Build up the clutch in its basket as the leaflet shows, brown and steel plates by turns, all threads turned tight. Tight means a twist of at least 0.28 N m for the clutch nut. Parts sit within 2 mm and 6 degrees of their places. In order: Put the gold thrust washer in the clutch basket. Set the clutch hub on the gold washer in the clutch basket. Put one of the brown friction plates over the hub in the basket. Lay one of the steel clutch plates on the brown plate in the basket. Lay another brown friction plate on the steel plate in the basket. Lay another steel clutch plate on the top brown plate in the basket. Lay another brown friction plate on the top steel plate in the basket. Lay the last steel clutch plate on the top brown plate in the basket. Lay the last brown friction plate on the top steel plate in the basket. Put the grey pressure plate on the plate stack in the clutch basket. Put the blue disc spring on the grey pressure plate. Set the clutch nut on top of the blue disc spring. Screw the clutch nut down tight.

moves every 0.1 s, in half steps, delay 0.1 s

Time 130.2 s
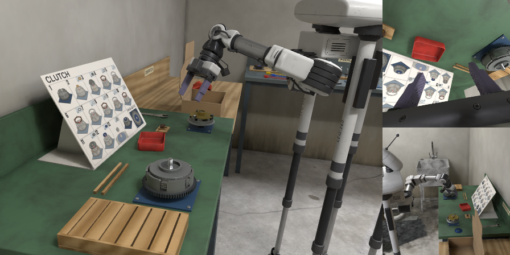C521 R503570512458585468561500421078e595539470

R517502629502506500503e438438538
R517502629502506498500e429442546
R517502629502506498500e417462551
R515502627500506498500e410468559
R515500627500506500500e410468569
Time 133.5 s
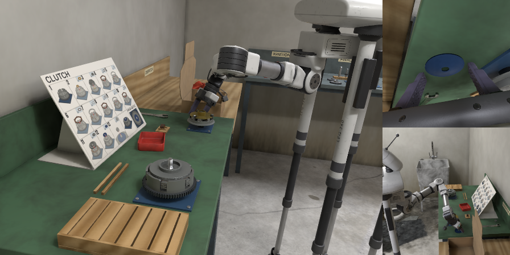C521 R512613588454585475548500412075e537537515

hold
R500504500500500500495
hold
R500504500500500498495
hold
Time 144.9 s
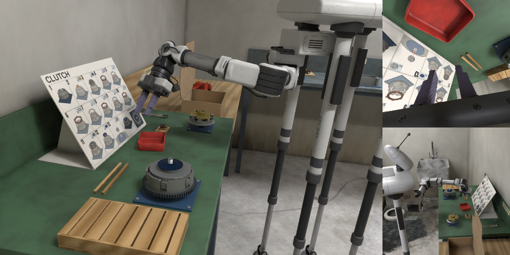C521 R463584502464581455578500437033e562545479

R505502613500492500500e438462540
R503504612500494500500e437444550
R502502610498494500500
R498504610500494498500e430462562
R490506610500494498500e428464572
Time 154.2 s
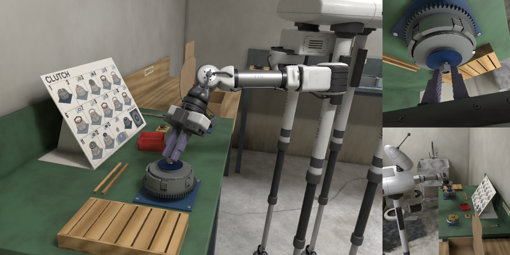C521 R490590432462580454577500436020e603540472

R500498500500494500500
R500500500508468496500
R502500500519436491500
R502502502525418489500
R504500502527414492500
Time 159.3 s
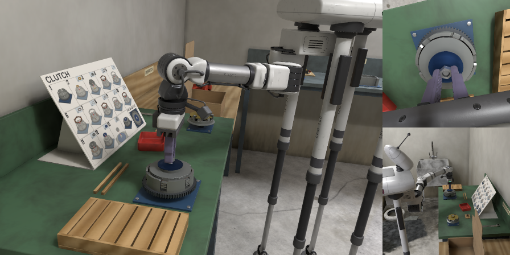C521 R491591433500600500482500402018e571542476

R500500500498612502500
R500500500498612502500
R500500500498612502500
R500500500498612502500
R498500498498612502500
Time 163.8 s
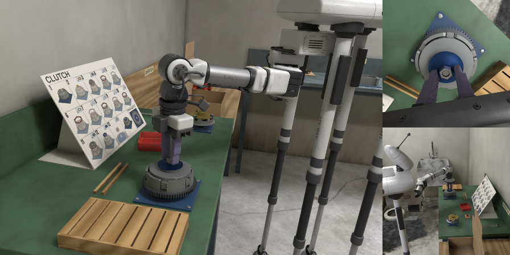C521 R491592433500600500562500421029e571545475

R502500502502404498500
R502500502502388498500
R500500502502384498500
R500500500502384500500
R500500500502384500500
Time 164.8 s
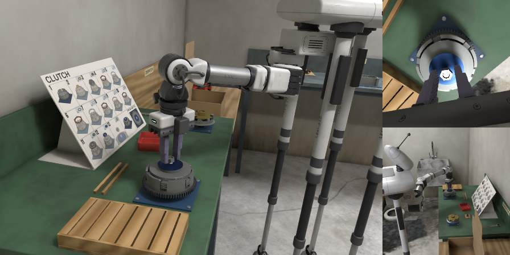C521 R491592433500600501566499575029e572543475

R500498500500384498500
R500500500502384498500
R500500500502384500500
R500500500502384500500
R500500500502384498500e502504502
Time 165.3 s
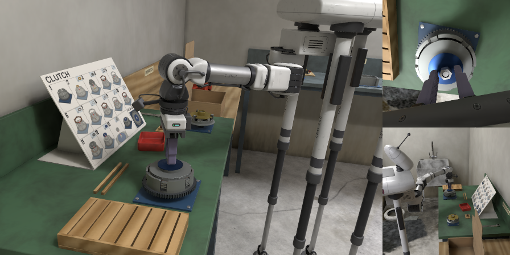C521 R491592433500600500472500596029e572542475

R500500500502384498500
R500500500502384498500
R500498500502384500500
R500500500502384500500
R500502500502384498500
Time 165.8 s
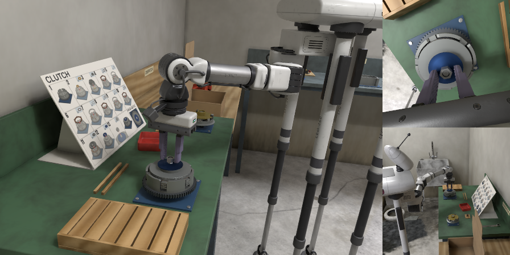C521 R491591434500600501404499527029e572542475

R500500500502384498500
R500500500502384498500
R502500500502384498500
R500500500502384498500
R500500500500400500500
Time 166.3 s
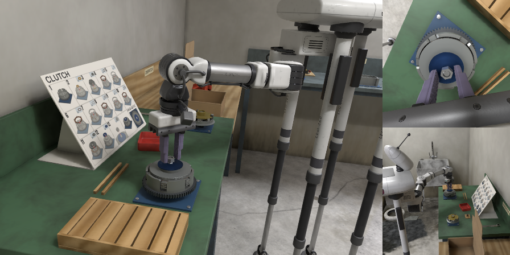C521 R491592433500600501426500433029e572541476

R500500500500442500500
R500500500
hold
R500500500500500500471
hold
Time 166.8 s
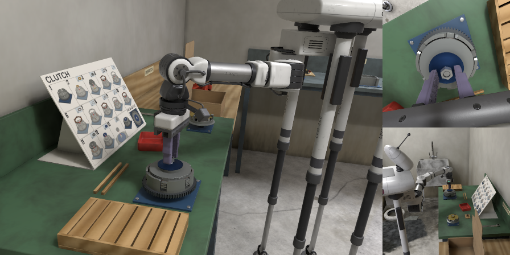C521 R491592433500600500463500407029e572540476

hold
hold
hold
R500500502
hold
hold
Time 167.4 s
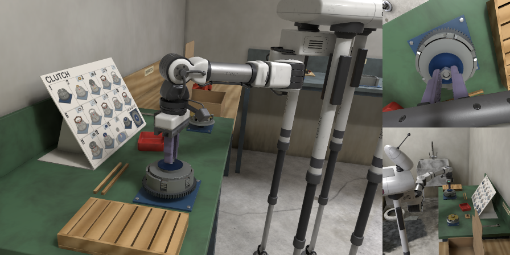C521 R491592433499600500463500407018e573540476

R500500502500544500500
R500500502500590500500
R500500502498616500500
R500500502498618502500
R500500502498618502500
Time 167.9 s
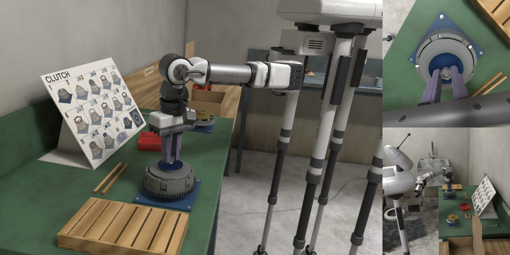C521 R491592433500600500418500443018e572541476

R500500502498616502500
R500500502498616502500
R500500502498618502500
R500500502500618502500
R502500502500618500500
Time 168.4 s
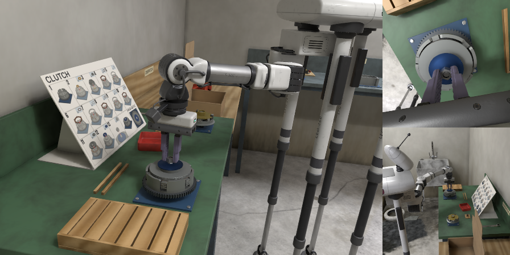C521 R491592433500600500408500539018e572542475

R502500502498618502500
R502500502498618502500
R502500502498618502500
R502500502500618500500
R502500502498618500500
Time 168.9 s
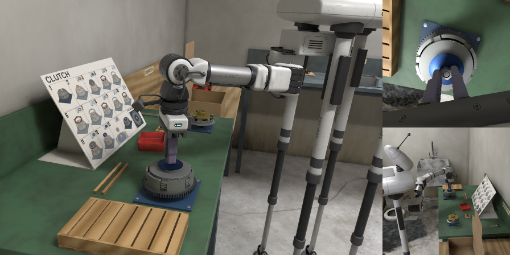C521 R491592433499600500484500599018e572543475

R502500502498618500500
R502500502498618500500
R502500502498616500500
R502500500498616500500
R502500500498618500500
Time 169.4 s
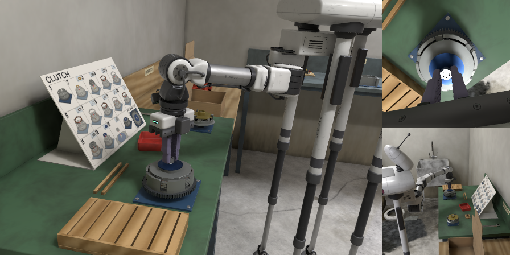C521 R491592433500600500567500574018e572543475

R502500500498618502500
R502500500498618502500
R502500500498618502500
R500500500498618502500
R500500500498618502500
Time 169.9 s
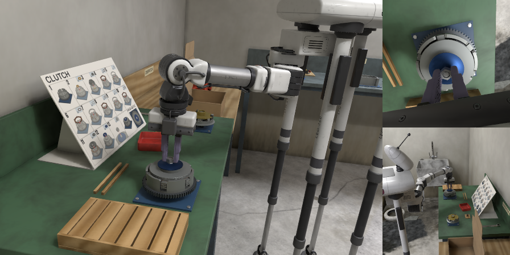C521 R491592433500600500596500472018e572544475

R500500500498610502500
R500500500498570500500
R500500500500530500500
hold
hold
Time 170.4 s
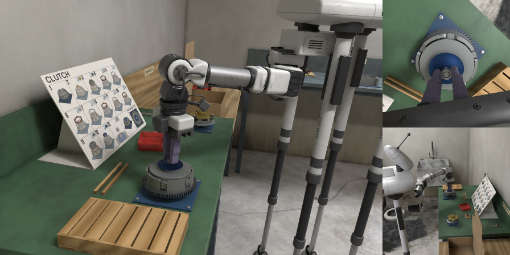C521 R491592433500600501562500421018e572544475

hold
R500500500500500500511
hold
hold
hold
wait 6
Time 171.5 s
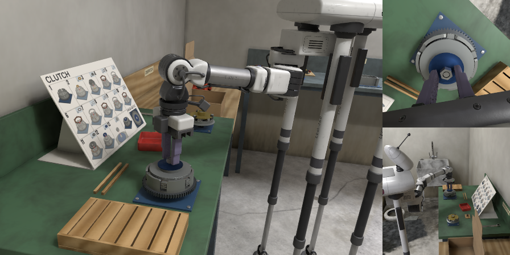C521 R491592433500600500562500421029e572544475

R500500500500476500500
R500500500500432500500
R500500500502398500500
R500500500502386500500
R500500500502384498500
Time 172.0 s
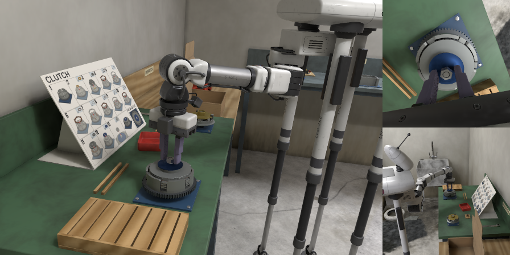C521 R491592433499600500591501460029e572544475

R500500500502384498500
R500500500502384498500
R500500500502384500500e502504498
R500500500502384500500
R502500500502384498500
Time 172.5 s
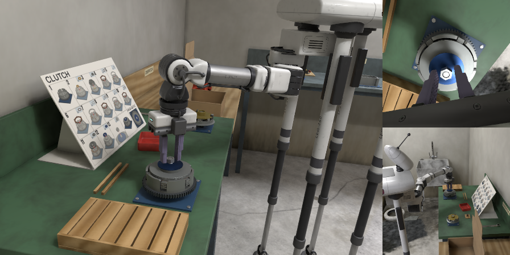C521 R491592433499600500583500556029e572544475

R500500500502384498500
R500500500502384498500
R500500500502384500500
R500500500500384500500
R500500500500384498500
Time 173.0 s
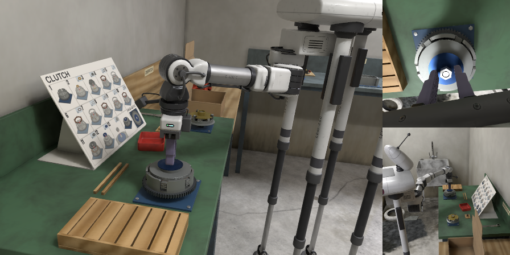C521 R491592433499600501497499600029e572543475

R500500502502384498500
R500500502502384500500
R500500500502384500500
R500500498502384498500
R500500500502384498500
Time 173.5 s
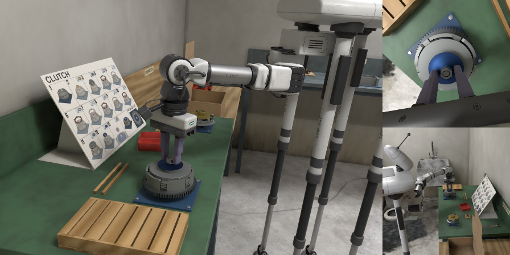C521 R491592433499600500414499551029e573542475

R500500500502384498500e498504500
R500500500502384500500
R500500500502384500500
R500500500502384498500
R500500500502384498500
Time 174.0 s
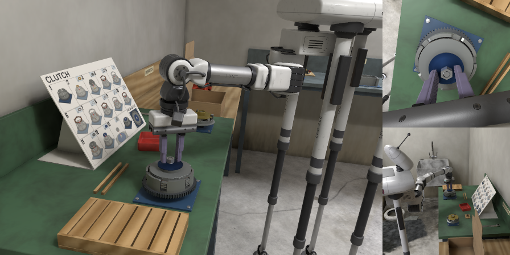C521 R491592433499600500411500455029e573542475

R498500502502384498500
R500500500500408500500
R500500500500450500500
hold
R500500500
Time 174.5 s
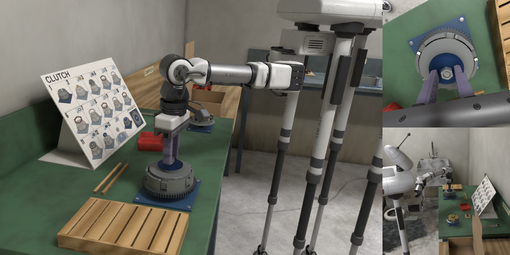C521 R491592433499600500463500407029e573541475

R500500500500502500471
hold
hold
hold
hold
hold
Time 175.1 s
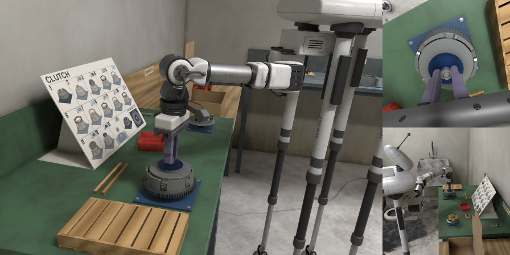C521 R491592433499600500463500407018e572541475

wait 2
R500500502500544500500
R500500502500588500500
R500500502498614500500
R500500502498618502500
R500500502498618502500
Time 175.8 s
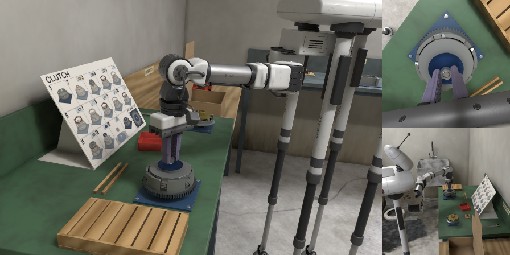C521 R491592433500600500424500435018e572542475

R502500502498618502500
R500500502498618502500
R502500502498618502500
R500500502498618500500
R502500502498618500500
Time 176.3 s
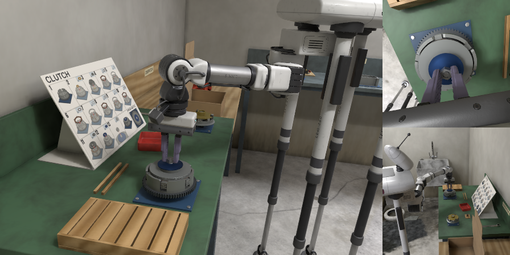C521 R491592433500600500404500529018e572542475

R502500502500616500500
R502500502500616500500
R502500502500618500500
R502500502498618502500
R502500502498618502500
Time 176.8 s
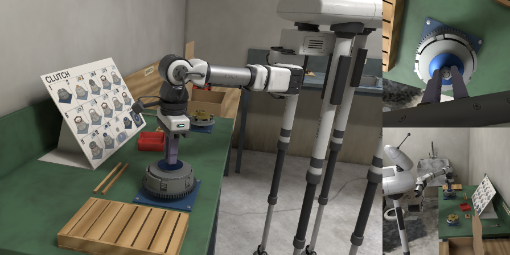C521 R491592433500600500474500596018e572543475

R502500502498616502500
R502500502498616500500
R502500502498618500500
R502500502498618500500
R502500502498618500500
